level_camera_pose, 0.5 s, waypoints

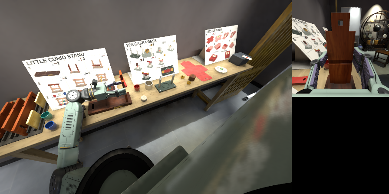R -142 399 422, 94 0 33, 33 0 -94, 69. Base. Camera 1327, 0 76 65, 100 0 0
R464600355594500533533500406069 B500500500

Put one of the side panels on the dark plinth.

R464600355594500533533500406088
